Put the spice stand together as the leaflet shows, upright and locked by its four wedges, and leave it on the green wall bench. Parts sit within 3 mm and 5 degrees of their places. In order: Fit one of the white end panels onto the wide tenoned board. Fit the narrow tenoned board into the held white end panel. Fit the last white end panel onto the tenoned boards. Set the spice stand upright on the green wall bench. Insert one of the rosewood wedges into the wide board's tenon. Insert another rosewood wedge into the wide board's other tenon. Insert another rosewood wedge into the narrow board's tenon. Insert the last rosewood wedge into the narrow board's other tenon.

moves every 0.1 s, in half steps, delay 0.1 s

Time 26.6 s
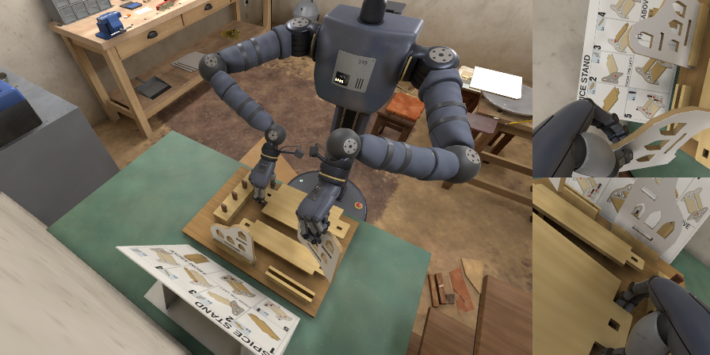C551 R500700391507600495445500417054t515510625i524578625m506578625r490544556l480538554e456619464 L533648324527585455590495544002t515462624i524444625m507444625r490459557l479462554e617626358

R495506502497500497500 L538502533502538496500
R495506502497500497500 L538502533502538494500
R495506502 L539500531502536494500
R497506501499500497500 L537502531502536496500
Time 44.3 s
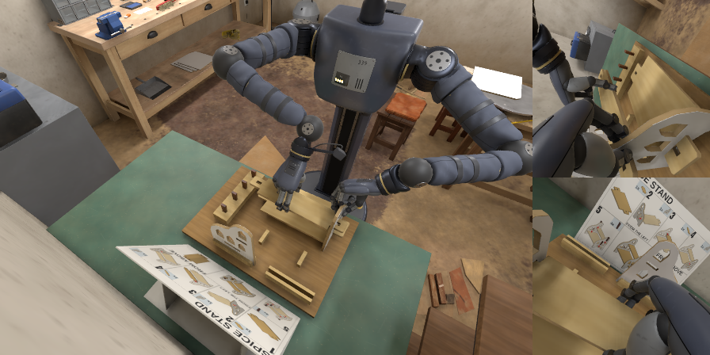C551 R520671365501600499443499418063t513508624i523587625m506587625r490540559l480537555e474601437 L555668352466587464581508443002t515462624i524445625m507444625r490459557l479462554e667634370

R520492484506498507500 L521512485510500513500
R518492488506500507500 L519514486510500513500
R515494489504500506500 L516514487509500510500
R510498491503500503500 L511512489508502508500
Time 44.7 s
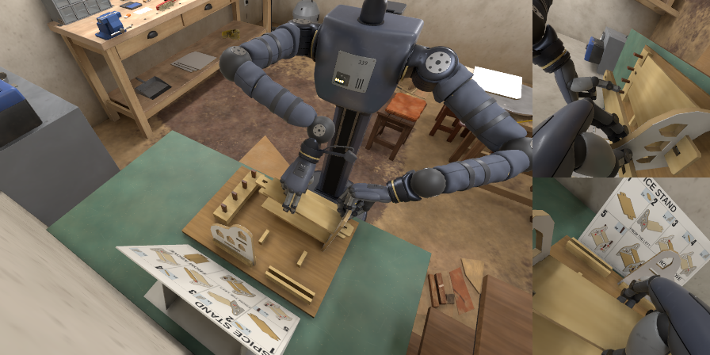C551 R524668363496600503443500418064t514508625i523587625m506587625r490540559l480537555e480600432 L559669350457585470580521444002t515462624i524445625m507444625r490458557l479462554e672634373

R507500494503500503500 L507512494505502504500
L502510496501500503500
hold
hold
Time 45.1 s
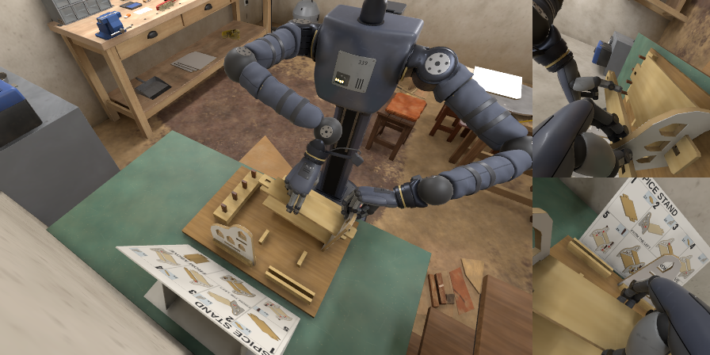C551 R526668362493600505443500418064t514508625i523587625m506587625r490540559l480537555e483599430 L561669349453584473579526445002t515462624i524445625m507444625r490458557l479462554e674635375

Rt503534494i499482499m500482497l500500501
Rt501512499i500494500m500494499l499500500 L498510499
Rt500499500i500501500m500501500l501500500
Rt500498500i500502500m500502500l501500500
Rt500497500i500503500m500503500l501500500
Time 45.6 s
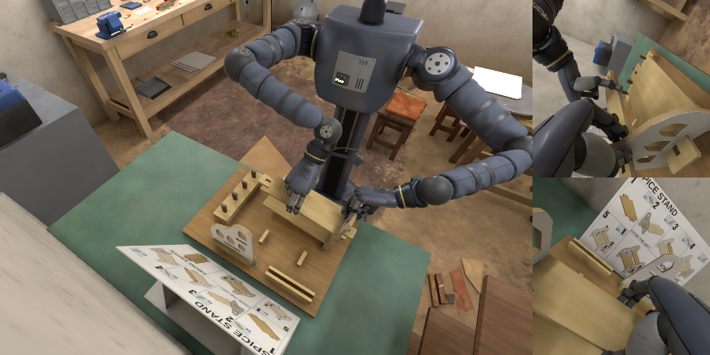C551 R526668362493600504443500418067t515506624i523588625m506588625r490540559l480537555e483599430 L561669348453584473579526445002t515462624i524445625m507444625r490458557l479462554e674635375

Rt500497500i500504500m500504500
Rt500489499i500511500m500511500r500500502l500501501
Rt500489499i500509500m500510500l500501503
Rt500493500i500504500m500505500r500501504l500501502
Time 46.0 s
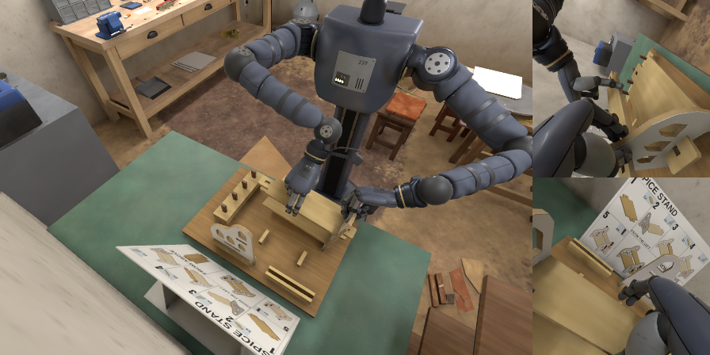C551 R526667362493600504443499418084t514498624i523597626m506597625r490540560l479537556e483599430 L560669349453584473579526445002t515462624i524444625m507444625r490458557l479462554e674635375

Rr500501504
Rt500501501m500499500r500500504l500501501
Rr500500502
Rr500500502l500500501
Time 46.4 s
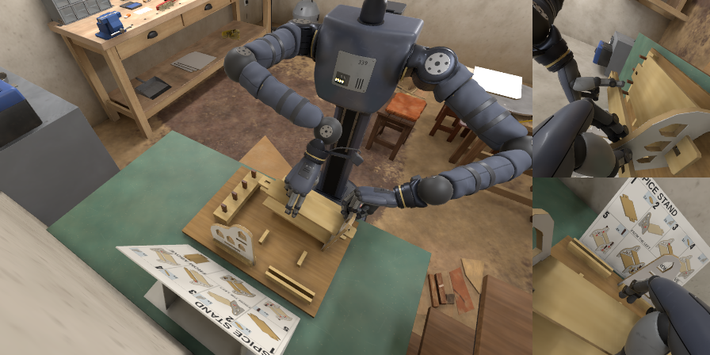C551 R526667362493600504443499418090t514494624i523599626m506599625r490541565l479538558e483599430 L560669349453584473579526445002t515462624i524444625m507444625r490458557l479462554e674635375

Rr500500501l500500501
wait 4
R499502497
R499486497
R498466499e500470504
R494438500e495454513
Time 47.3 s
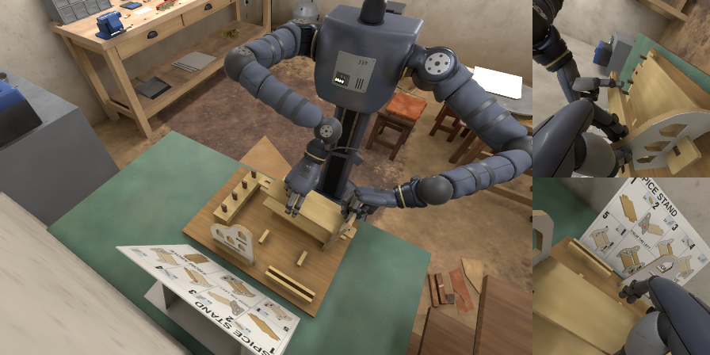C551 R526666362493600504443499418089t514495625i523599626m506599625r490541566l478539559e483598430 L560669349453584473579526445002t515462624i524444625m507444625r490458557l479462554e674635375

R484420496499498497500e487452521
R453428489496498494500
R420448484495500491500
R398466479494500489500
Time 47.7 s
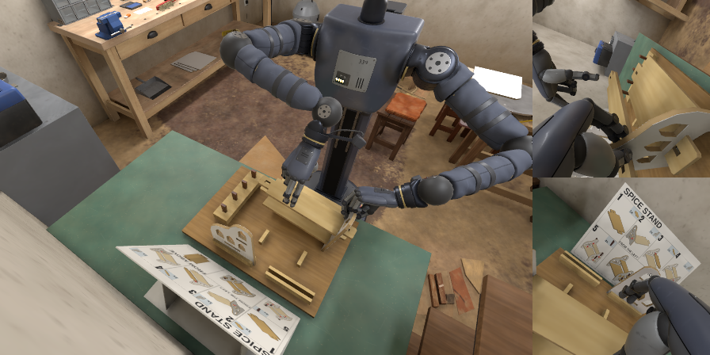C551 R521651361495600503444499417089t514495625i523599626m506599625r490541566l478539559e479590435 L561669348453584473579527445002t515462624i524444626m507444625r490458557l479462554e674635375

R391474476493498486500
R392482474492498488500e455506551
R398486470491498490500e466508540
R411498459493498491500e482516518
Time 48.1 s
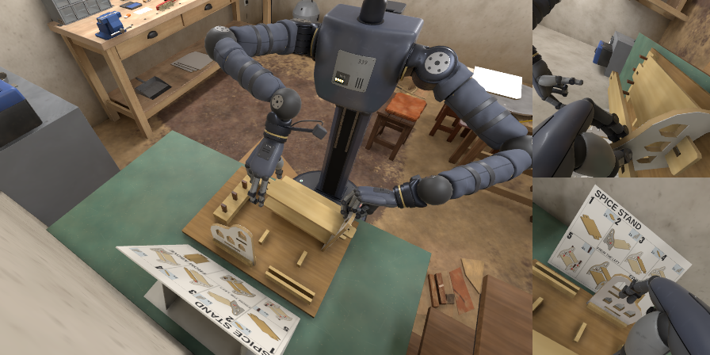C551 R499644356504600498444500417089t514495625i523599626m506599625r490541566l478539559e468591446 L560669349453584473579526444002t515461624i524444625m507444625r490458557l479462554e674635375

R420510447496498494500e497522497
R435524438497500497500e514522476
R451530436
R469530446
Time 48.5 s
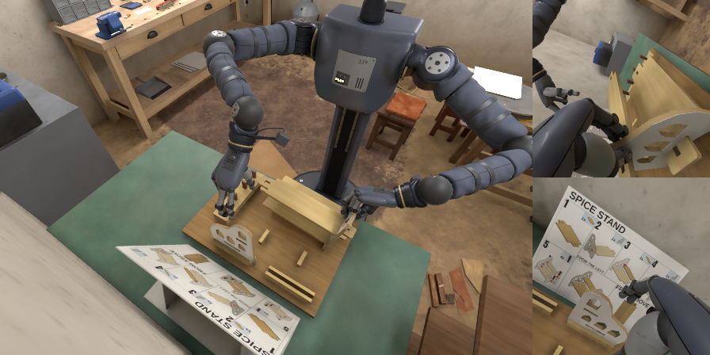C551 R482645345509599494445500416089t514495625i523599626m506599625r490541566l478539559e467596446 L560669349453584473579526445002t515461624i524444626m507444625r490458557l479462554e674635375

R481522462
R491512481 L500510500
R497506492
hold
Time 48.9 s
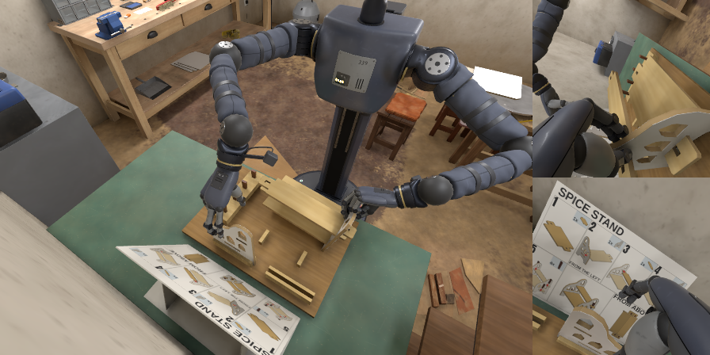C551 R477649337509599494445500416089t514495625i523599626m506599625r490541566l478539559e471600440 L560669348453584473579526445002t515461624i524444626m507444625r490458557l479462554e674635375

hold
hold
hold
R501516498
R501532498
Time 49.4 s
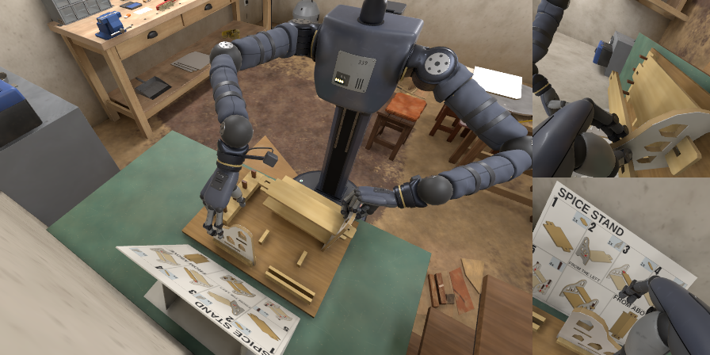C551 R477649337509599494445500417089t514495625i523599626m506599625r490541566l478539559e471600440 L560669349453584473579526445002t514461624i524444626m507444625r490458557l479462554e674635375

R503548497
R504554495500498500500
R504550495
R503540497
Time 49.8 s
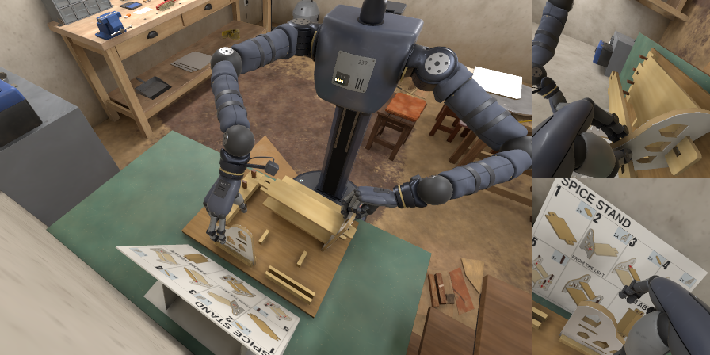C551 R478657336509599494445500416089t514495625i523599626m506599625r490541566l478539559e472604439 L560669349453584473579526445002t514461624i524444625m507444625r490458557l479462554e674635375

R503530497e503502499
R502524496
R501516498
hold
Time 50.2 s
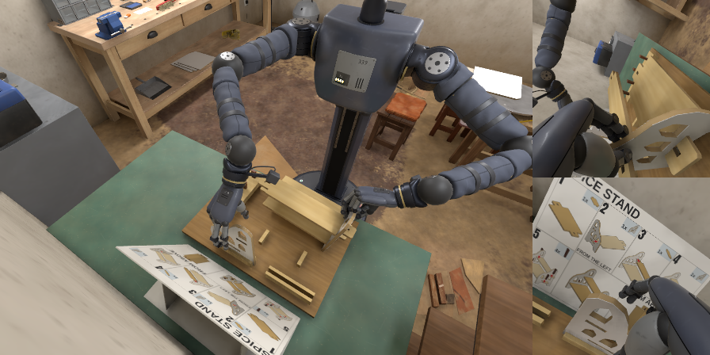C551 R478664336509599494446499416089t514495625i523599626m506599625r490541566l478539559e472607438 L560669349453584473579526445002t514461624i524444626m507444625r490458557l479462554e674635375

hold
hold
Rt501503500i500496500m500495500
hold
Rt500503500i500496500m500495500
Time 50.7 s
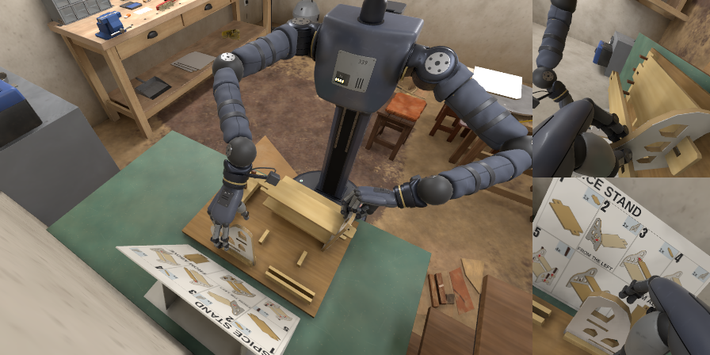C551 R479665336509599494446499416087t515496625i523597626m506598625r490541566l478539559e472607438 L560669349453584473579526445002t514461624i524444625m507444625r490458557l479462554e674635375

Rt500503500i500496500m500495500
Rt500503500i500496500m500495500
Rt500503500i500496500m500495500
Rt500503499i500496499m500495500
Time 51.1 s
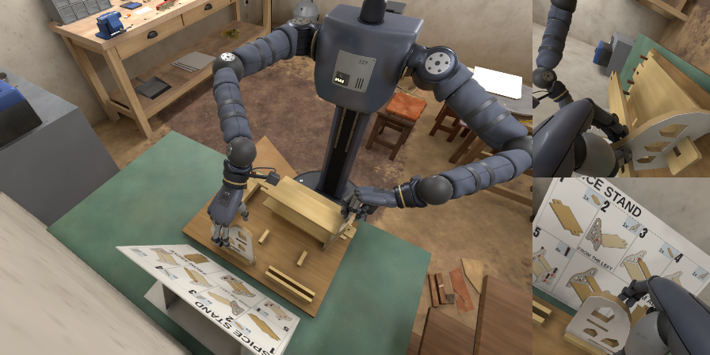C551 R479665336509599494446499416076t515500625i523592626m506591625r490541566l478539559e472607438 L560669349453584473579526445002t514461624i524444625m507444625r490458557l479462554e674635375

Ri500496500m500495500
Rt500503500i500495500m500495500
Rt500506500i500494500m500495500
Rt500506500m500495500
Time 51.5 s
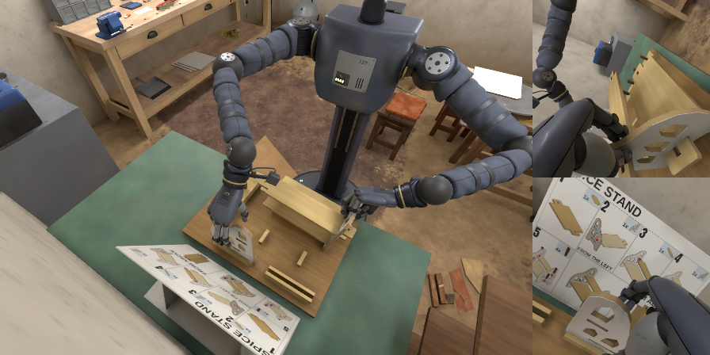C551 R479665336509599494446499416067t515504624i523586625m506584625r490541566l478539559e472607438 L560669349453584473579526445002t514461624i524444625m507444625r490458557l479462554e674635375

Rt500505500i500495500m500495500
Rt500505500i500495500m501495500
Rt500505500i500495500m501495500
Rt500505500i500495500m500495500
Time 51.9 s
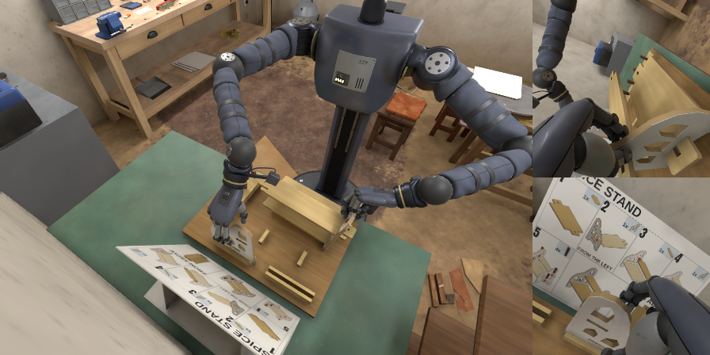C551 R479665336509599494446499416053t515510624i523579625m506578625r490541566l478539559e472607438 L560669349453584473579526445002t514461624i524444625m507444625r490458557l479462554e674635375

Rt500504500i500495500m500495500
Rt500504500i500496500m500495500
Rt500504500i500496500m500495500
Rt500504500i500496500m500495500
